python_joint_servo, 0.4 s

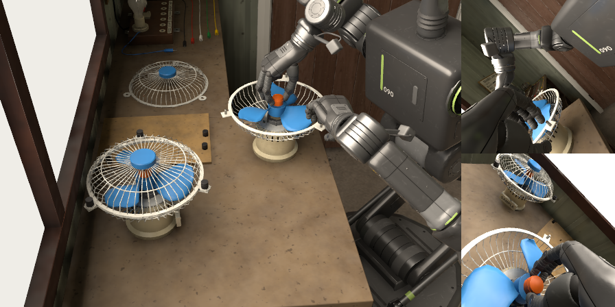R joints 151 37 -110 136 91 -82 107, 387 -124 979, 1 -1 -100, 97 -22 1, 20, tips 15 29 124, 24 65 125, 6 64 125, -10 43 56, -22 42 51. L joints 77 44 -47 115 129 -68 -48, 364 40 987, -9 -50 -86, 35 79 -50, 25, tips 15 -27 125, 21 -67 125, 5 -66 126, -12 -68 121, -27 -69 109. Torso joints 171. Base. Camera 997 760 1698, -37 -67 -64, -87 48 -1
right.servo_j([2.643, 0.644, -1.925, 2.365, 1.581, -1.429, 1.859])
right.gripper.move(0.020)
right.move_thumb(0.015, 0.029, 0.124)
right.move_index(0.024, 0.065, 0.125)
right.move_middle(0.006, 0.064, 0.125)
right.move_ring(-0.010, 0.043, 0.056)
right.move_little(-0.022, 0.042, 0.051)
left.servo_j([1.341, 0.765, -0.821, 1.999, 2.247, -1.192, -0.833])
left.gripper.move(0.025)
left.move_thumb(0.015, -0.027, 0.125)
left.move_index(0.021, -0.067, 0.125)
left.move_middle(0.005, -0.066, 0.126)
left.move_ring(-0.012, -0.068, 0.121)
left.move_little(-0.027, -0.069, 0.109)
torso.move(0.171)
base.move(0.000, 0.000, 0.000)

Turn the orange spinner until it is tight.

right.servo_j([2.632, 0.689, -1.912, 2.367, 1.573, -1.392, 1.751])
right.gripper.move(0.024)
right.move_thumb(0.014, 0.027, 0.125)
right.move_index(0.024, 0.067, 0.126)
right.move_middle(0.006, 0.066, 0.125)
right.move_little(-0.021, 0.041, 0.051)
left.move_index(0.021, -0.067, 0.126)
left.move_ring(-0.013, -0.067, 0.121)
left.move_little(-0.028, -0.069, 0.109)
